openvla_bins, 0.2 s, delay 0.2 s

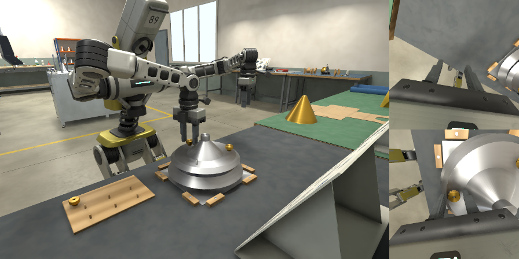R -18 38 784, 1 94 34, 80 19 -56, 40. L 237 -121 987, 2 94 34, -51 30 -81, 52. Base. Camera 1224, -1 -94 -34

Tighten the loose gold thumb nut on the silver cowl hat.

128 128 128 128 104 120 94 128 128 128 128 128 128 120 128 128 128
